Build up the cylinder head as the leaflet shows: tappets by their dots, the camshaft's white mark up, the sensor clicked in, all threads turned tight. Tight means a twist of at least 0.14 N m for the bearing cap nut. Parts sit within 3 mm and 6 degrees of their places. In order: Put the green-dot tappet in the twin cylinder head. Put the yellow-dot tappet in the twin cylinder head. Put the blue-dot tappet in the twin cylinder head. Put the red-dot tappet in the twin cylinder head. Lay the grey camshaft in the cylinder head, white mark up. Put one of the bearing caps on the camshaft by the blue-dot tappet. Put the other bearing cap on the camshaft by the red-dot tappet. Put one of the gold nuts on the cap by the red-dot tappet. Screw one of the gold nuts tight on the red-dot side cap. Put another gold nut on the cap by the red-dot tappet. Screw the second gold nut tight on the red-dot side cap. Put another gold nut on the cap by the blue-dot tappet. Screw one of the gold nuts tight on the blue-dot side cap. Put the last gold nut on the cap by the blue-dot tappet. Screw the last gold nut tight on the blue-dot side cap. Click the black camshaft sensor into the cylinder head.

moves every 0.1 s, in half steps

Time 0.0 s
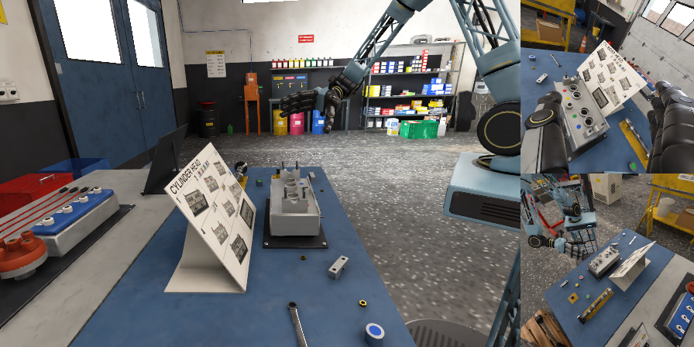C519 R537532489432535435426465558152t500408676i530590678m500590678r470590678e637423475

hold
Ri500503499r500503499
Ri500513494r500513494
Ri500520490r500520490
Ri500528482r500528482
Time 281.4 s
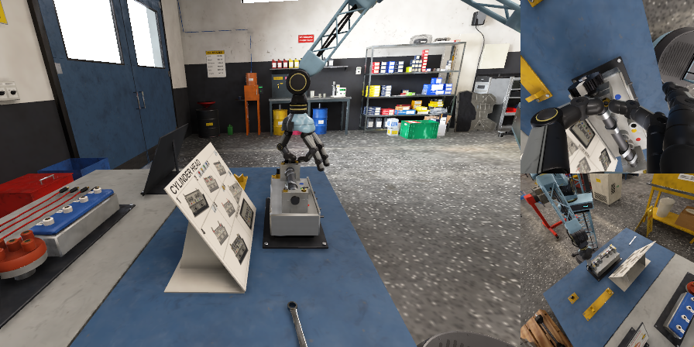C519 R531572488500600500586500449006t500483658i530600674m500512660r470600674e608418470

R500504500m500496498
hold
hold
R500502500500542500500m500496499r500501500
R500502500500586500500i500501500
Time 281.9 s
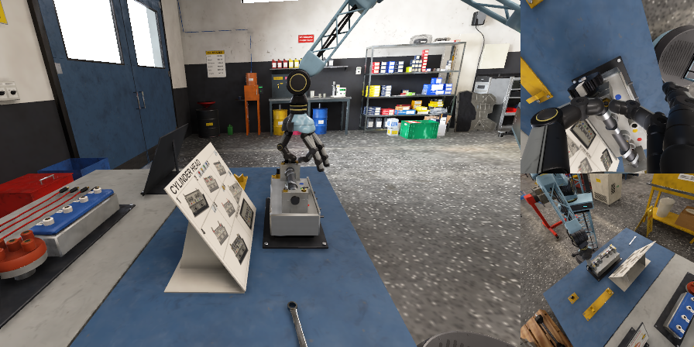C519 R531572488500600500581500441006t500483658i530600674m500512660r470600674e607418469

R500502500500610500500i500502499r500502499
R498502501500612500500i500502499r500502499
R498502501500612500500t500502499i500502499
R498502501500612500500i500502499r500502499e466496445
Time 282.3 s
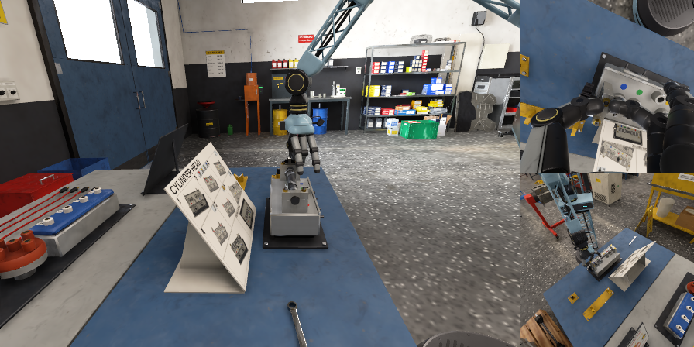C519 R530572488500600500516500401006t500483658i530602673m500512660r470602673e602416460

R498502501500614500500
R500502503500616500500
R500502503500616500500i500501499r500502499
R501502502500614500500
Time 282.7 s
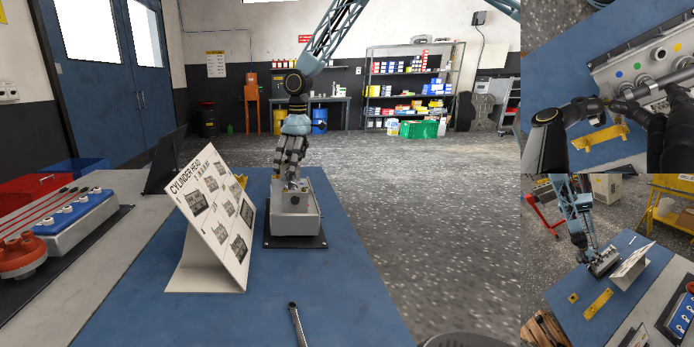C519 R530572488500600500439500420006t500483658i530603672m500512660r470603672e596415450

R501502502499610498500i500501499
R501502502499610498500e467510447
R503502503500610500500
R503502503502610499500i500501500
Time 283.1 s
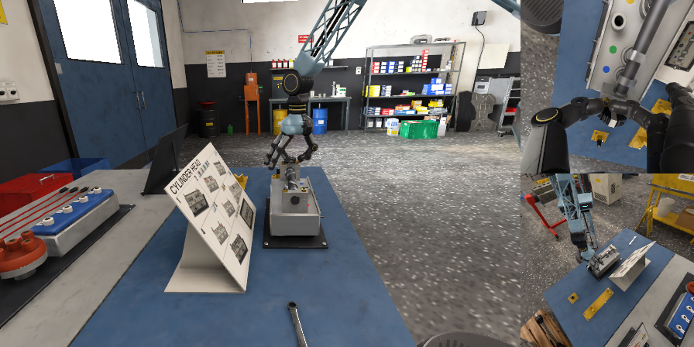C519 R530572489500600500401500487006t500483658i530604671m500512660r470604672e590417440

R503502503502610499500
R503502503500610500500
R503502500500608500500e473518450
R503502500500606500500
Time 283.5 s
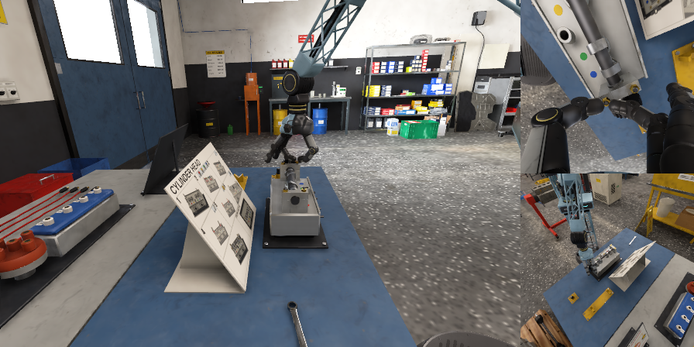C519 R530572489500600500420500560006t500483658i530605671m500512660r470604672e585420430

R503502500500604500500
R503502500500604500500
R503502500500604500500e474526452
R503502500500602500500
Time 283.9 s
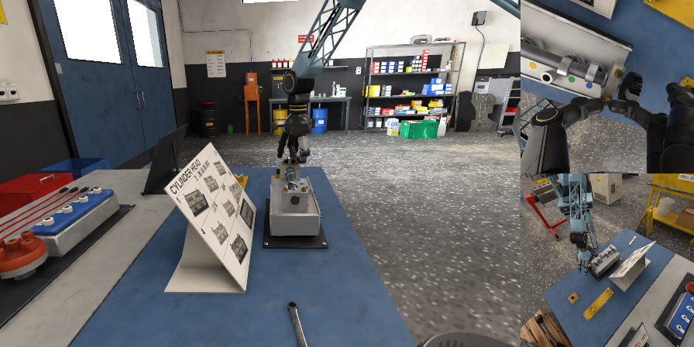C519 R531572489500600500482500598006t500483658i530605671m500512660r470604672e580424421

R502502499500602500500
R502502499500600500500e478530456
R502502499500598500500
R502502499500596500500
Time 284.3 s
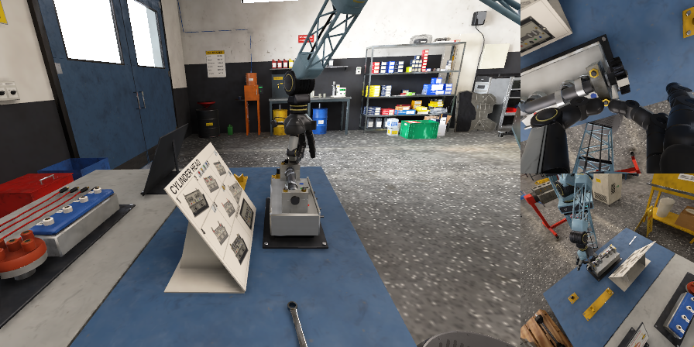C519 R531572489500600500551500586006t500483658i530605671m500512660r470604672e576429412

R500502500500596500500e480532462
R500502500500596500500
R500502500500596500500
R500502500500594500500e482534465
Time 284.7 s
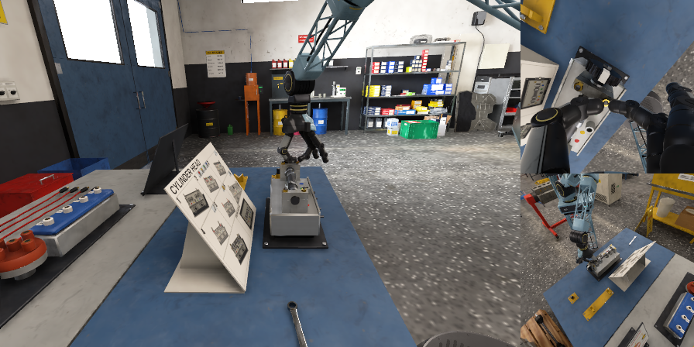C519 R531572489500600500594500534006t500483658i530605671m500512660r470604672e573435405

R500502500500592500500
R499502498499592498500
R500502500499592498500e486534473
R500502500500582500500
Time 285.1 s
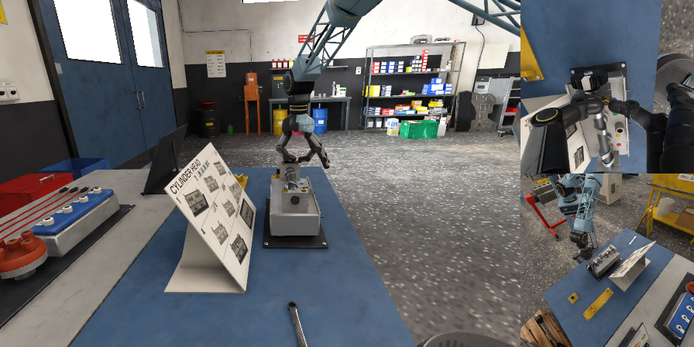C519 R531572489500600500595500469006t500483658i530605671m500512660r470604672e570442399

R500502500500550500500
hold
hold
R501496502500494500500
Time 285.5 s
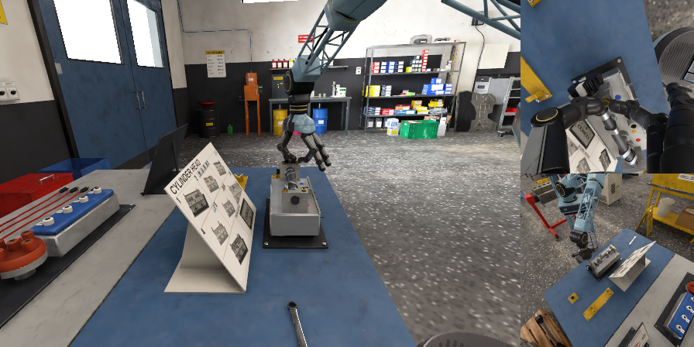C519 R531572489500600500586500449006t500483658i530605671m500512660r470604672e569444397

R503492503500486500500t500501499m500499499
R503492503500456500500t500499500m500500499
R500496500501426502500m500501500e510476515
R499498498501410502500t500497500i500505497m500504500r500506497
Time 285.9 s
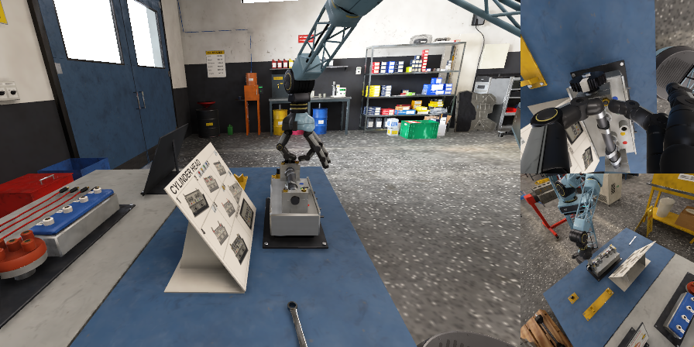C519 R531571489500600500597500475006t500483658i530605671m500512660r470604672e570440399

R500500497503408500500t500496500i500512492m500506500r500513492
R501498502503408500500t500498500i500515489m500505500r500514490
R501498502501408502500i500513490e515468529
R500500503501408502500i500509493r500505496
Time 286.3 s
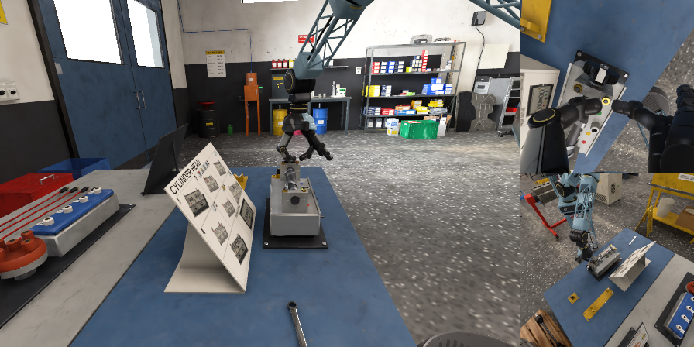C519 R531571489499600501592501540014t500480658i530619662m500517660r470616664e573433405

R498500501501406502500i500505496r500504497
R500500500503406500500r500505496
R501498502504406502500i500501499r500505495e521470532
R500498500504404502500r500505496
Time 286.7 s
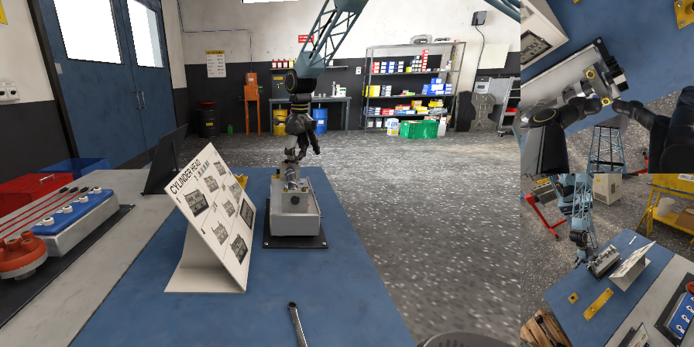C519 R531571489498600501547500588014t500480658i530623659m500517660r470621660e577427412

R499498498503402500500r500504496
R500498500503402500500
R501500502504402499500r500505496
R500500500506400501500e524476540
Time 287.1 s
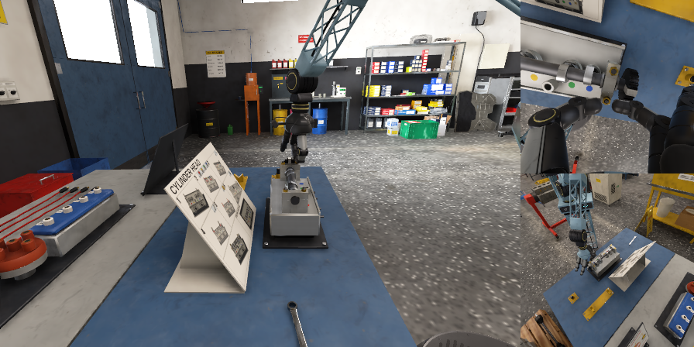C519 R531571489496600502479498598014t500480658i530623659m500517660r470622660e582421420

R500500500506400501500
R500500500506398501500r500501499
R501498502504398499500
R500500500506396498500e525482544
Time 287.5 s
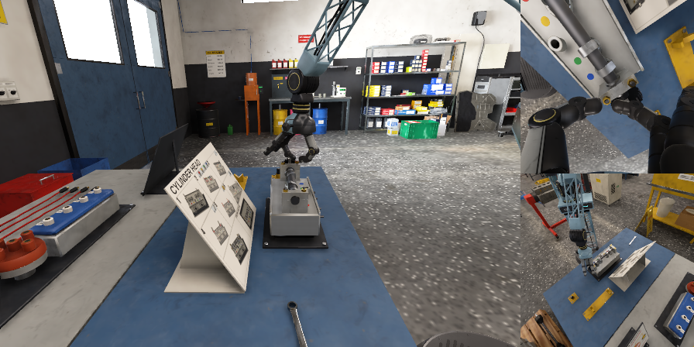C519 R531571489495600502419495559014t500480658i530623659m500517660r470625657e588417430

R499498498507394499500
R500500497507390499500i500502498
R500498500507388499500
R501500502507388499500e528490547
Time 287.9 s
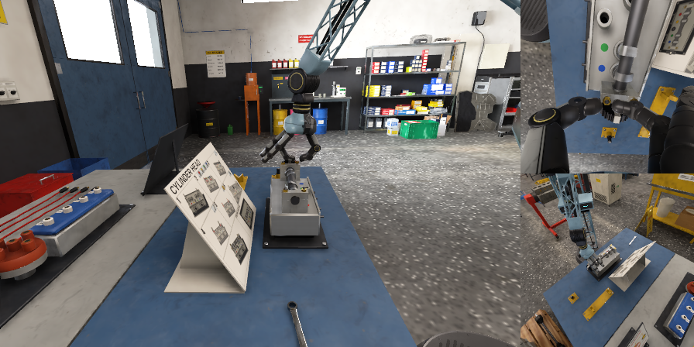C519 R530571489494600503401494484014t500480658i530623659m500517660r470625657e593413440

R500500500509388498500
R500500497510386500500i500503497
R502500499510384500500
R503500500512384498500
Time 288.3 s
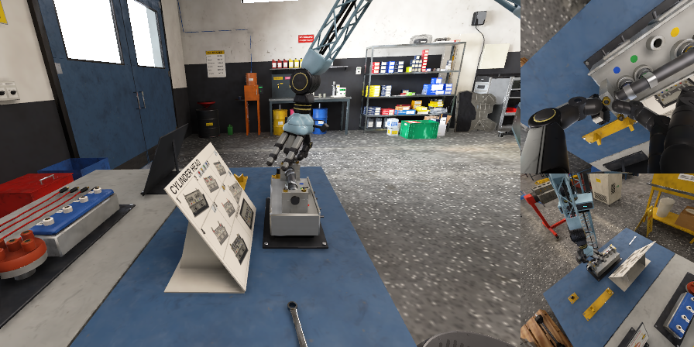C519 R530571488492600503444498417014t500480658i530623659m500517660r470625657e599412449

R502500499510384497500
R500500497510382497500
R501500502512382498500e531502547
R503500500512382498500
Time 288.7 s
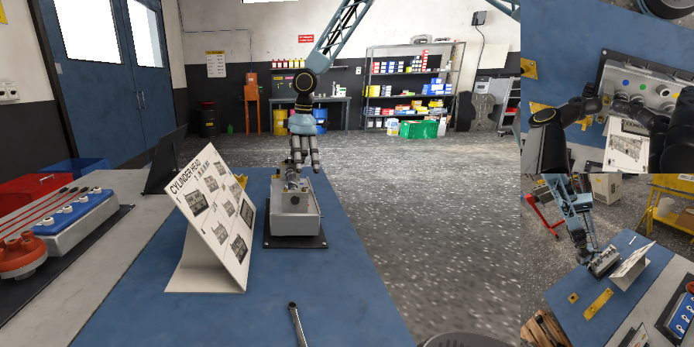C519 R531571489491599504525506403014t500480658i530622659m500517660r470625657e606412460

R502504499513382497500
R500508500513386497500
R501508502509422498500
R502504499503466500500
